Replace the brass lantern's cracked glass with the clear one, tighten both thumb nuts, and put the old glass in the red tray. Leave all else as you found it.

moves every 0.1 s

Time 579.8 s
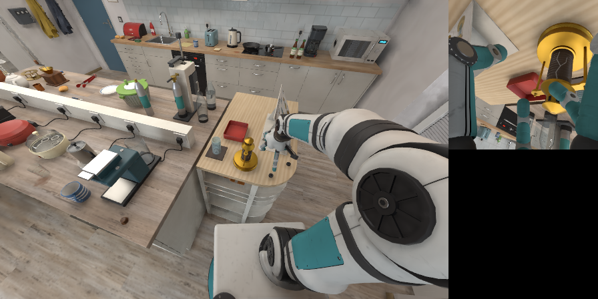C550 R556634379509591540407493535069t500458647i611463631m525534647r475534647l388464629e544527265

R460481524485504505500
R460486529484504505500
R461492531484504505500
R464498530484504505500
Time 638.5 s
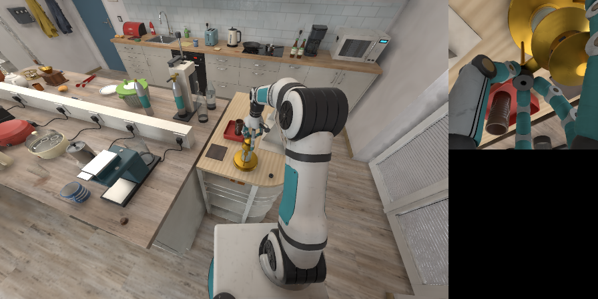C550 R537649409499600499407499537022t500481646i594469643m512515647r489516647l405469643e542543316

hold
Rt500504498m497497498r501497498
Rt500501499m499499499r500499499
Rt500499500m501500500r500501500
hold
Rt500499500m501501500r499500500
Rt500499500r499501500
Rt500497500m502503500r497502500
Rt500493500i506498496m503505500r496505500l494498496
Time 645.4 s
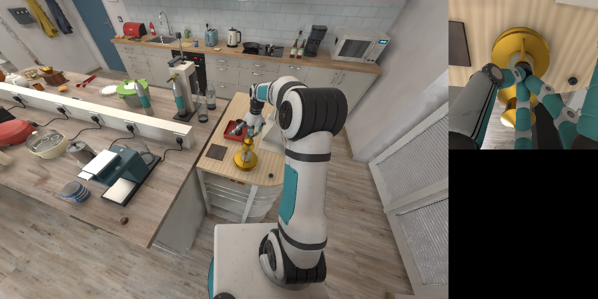C550 R537645410499600498534498406004t500490646i612463629m506508647r494509647l388464630e542544317

R501499499500517500500t500495502
R501497498500504500500m497505501r500502500
R500497498t500499501m500499500r500499500
Rt500502499m501497499r500498499
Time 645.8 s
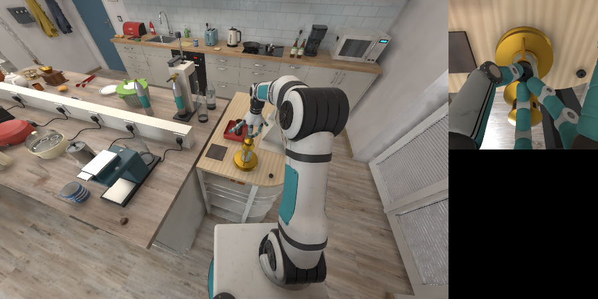C550 R536645409499600497527498404010t500486648i612463629m506511648r492510648l388464630e542543316

Rt500503499r501498499
Rm499498499
R502499499500487500500t500502499
R502499499500465501500
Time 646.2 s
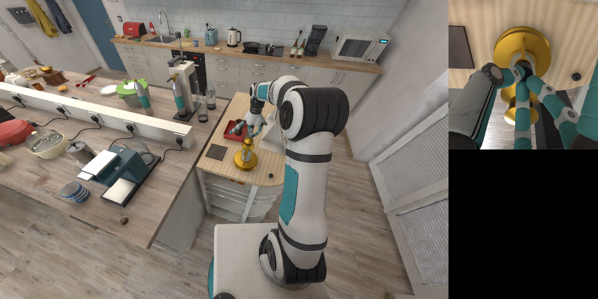C550 R537644409499600497541498409007t500489647i612463629m507509647r493509647l388464630e542543316

R501499499501452501500
R501499499501449501500
R501499499500448502500
R501500499500448502500
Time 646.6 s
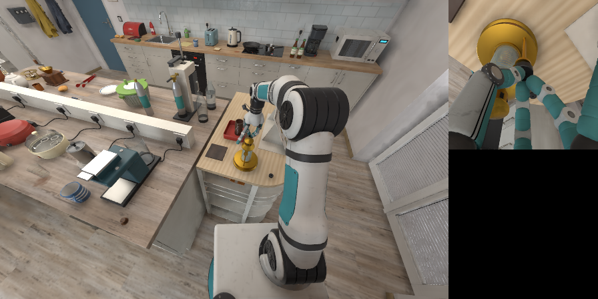C550 R537644409499600497593500464006t500490647i612463629m507509647r493509647l388464630e542543316

R501500499501448502500
R501499499501448501500
R501499499501448501500
R501499499500448502500
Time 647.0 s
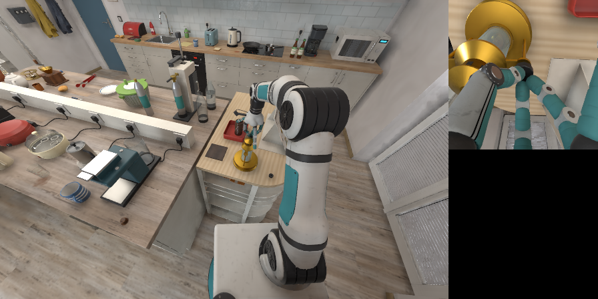C550 R537644409499600498591502542006t500490647i612463629m507509647r493509647l388464630e542543316

R501499499500448502500
R501500499501448501500
R501499499501448501500
R501499499500448501500
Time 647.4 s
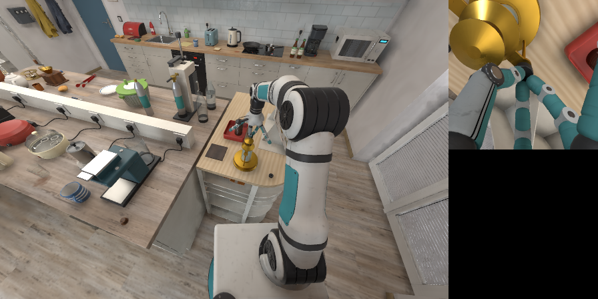C550 R537644409499600498543502590006t500490647i612463629m507509647r493509647l388464630e542543316

R501499499500448501500
R501500499500448502500
R501499498500448502500
R501499499501448501500
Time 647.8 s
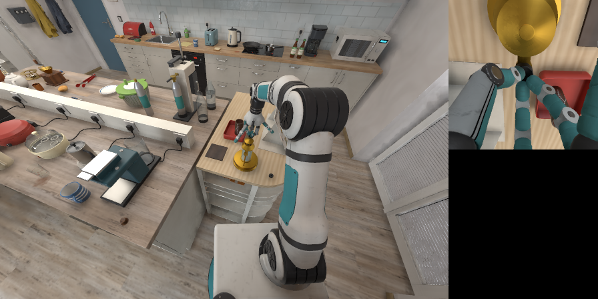C550 R537645409499600497457502590006t500490647i612463629m507509647r493509647l388464630e542543316

R501499499501448501500
R501499499500448501500
R501499499500449501500
R501499499501449502500
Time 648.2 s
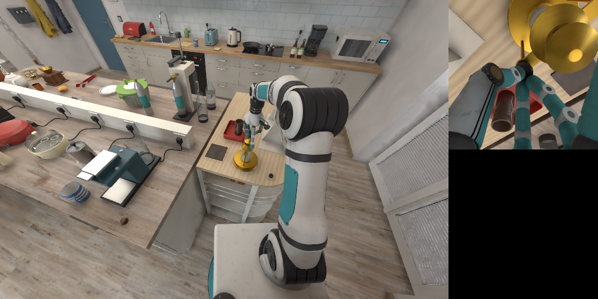C550 R537645409500600497406501533006t500490647i612463629m507509647r493509647l388464630e542543316

R501499498501448502500
R501499499501448501500
R501499499500448501500
R501499499500448501500
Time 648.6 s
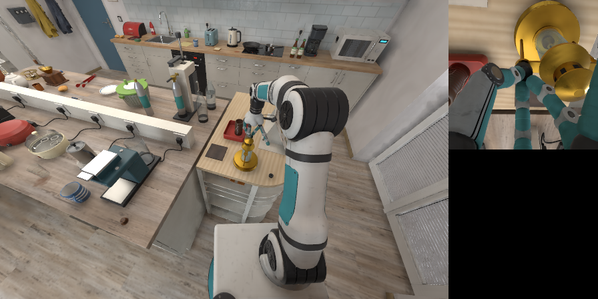C550 R537644409500600497410498455006t500490647i612463629m507509647r493509647l388464630e542543316

R501499499501448502500
R501499499501448502500
R501499499501448501500
R501501499500455501500
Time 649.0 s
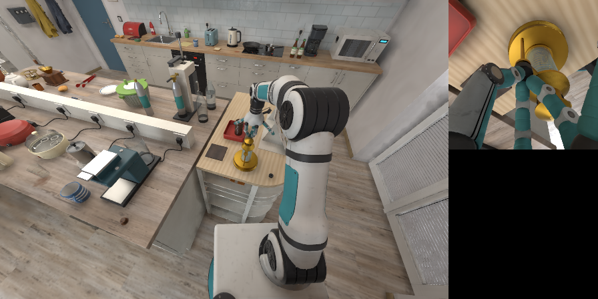C550 R537645409499600498468498405006t500490647i612463629m507509647r493509647l388464630e542543316

R501507498500475501500
R501511499500499500500
R501509499500525499500
R501509499499544499500r501500500
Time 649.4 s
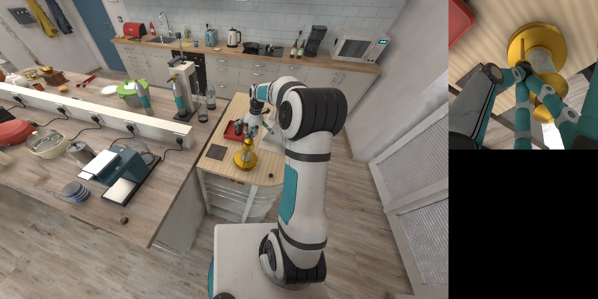C550 R537645410500600498457498410005t500490646i612463629m507508647r493508647l388464630e542544318

R501509499499552499500
R501509499499554499500t500499501r501501500
R502509499499554499500
R502509499499553499500r501501500
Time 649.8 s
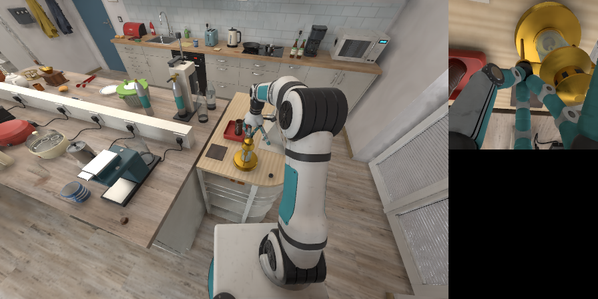C550 R537645410499600498406498467005t500490646i612463629m507508647r493509646l388464630e542544317

R501509498499553498500m498500500
R501509498499553498500t500498501
R501509498499553499500m497500500
R502509498499554499500m497501500
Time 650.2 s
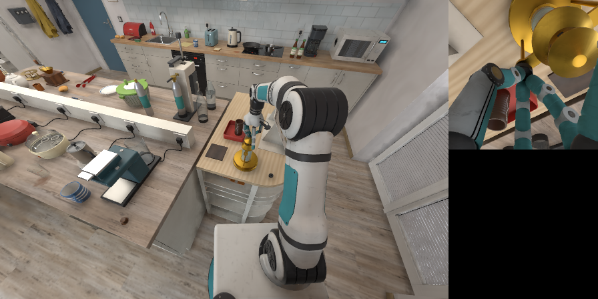C550 R536645410499600499410500544005t500490646i612463629m507508647r493508646l388464630e542543317

R502509498498554499500t500498501r502501501
R502509498498553499500m497501500
R501509498499553499500
R501509497499553499500m496502500
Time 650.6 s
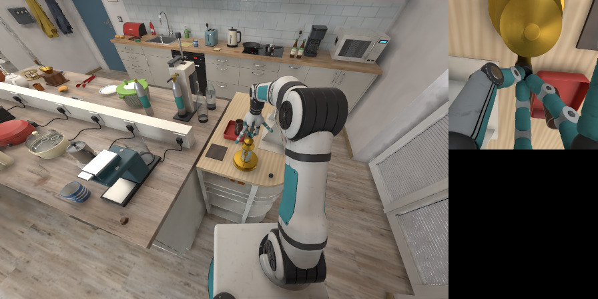C550 R537645410499600499469501595004t500489647i612463629m507507646r494507646l388464630e542543317

R501509497498553499500
R501509497498553499500r502503501
R501509497498554499500m496503500
R500509497499554499500
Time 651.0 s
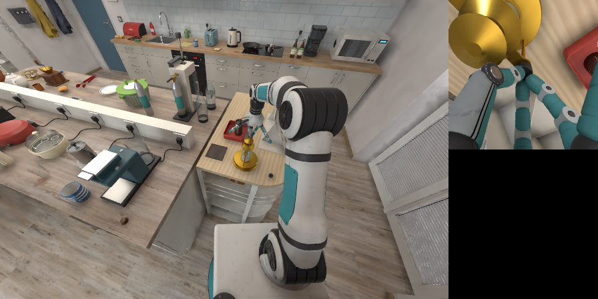C550 R537646410499600498546502589004t500489647i612463629m507507646r494507646l388464630e542544317

R500509497499553499500m495503500
R500509498499553499500m495504501r501504501
R500509498499553500500
R500509498499553500500
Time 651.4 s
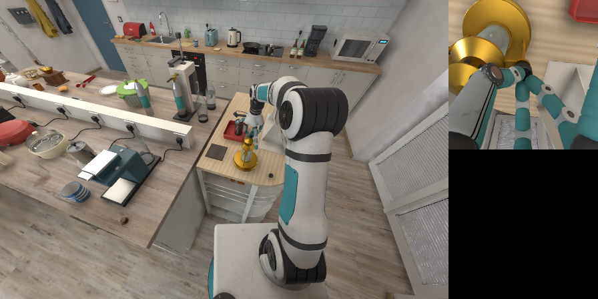C550 R537646410499600499595501530004t500490646i612463629m506508646r493508646l388464630e542543317

R500509498498554499500r502504501
R500509498498554499500
R500509498499553499500m496504501r503504501
R500509498499553499500m497505501
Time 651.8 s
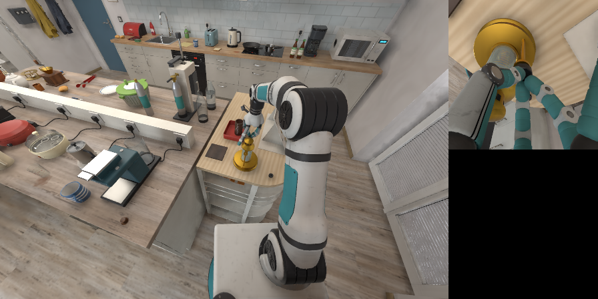C550 R537646410500600498592500462004t500490646i612463629m506508646r493508646l388464630e542544317

R500509498499553500500
R500509498499553500500
R500509498499552499500t500497502r503503501
R500504498499536499500
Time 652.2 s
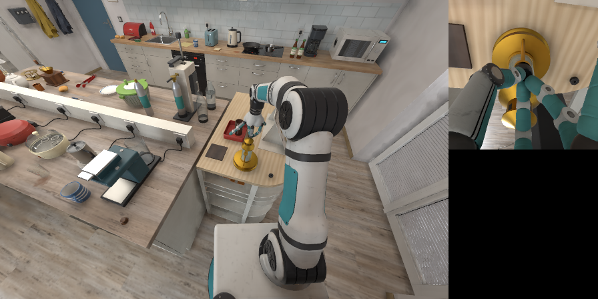C550 R537646410500600498533498405005t500490646i612463629m506508646r494509647l388464630e542543317

R501498498499515500500r503502501
R501496498t500496502m499502501r502502501
Rt500498501m500499500r502501500
Rt500501499m500497499r502499499
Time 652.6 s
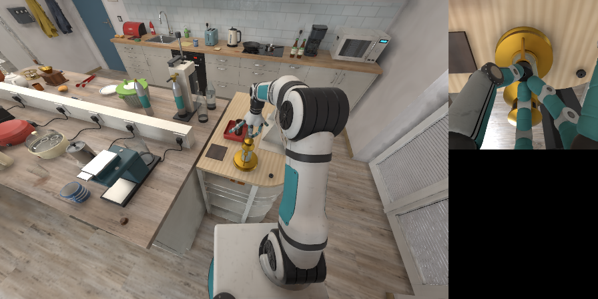C550 R537645409499600497526498404010t500487648i612463629m507511648r494511648l388464630e542543316

Rr501498498
R501499499500499500500t500502499r500498499
R501499500500482501500r500498499
R501499499501461501500
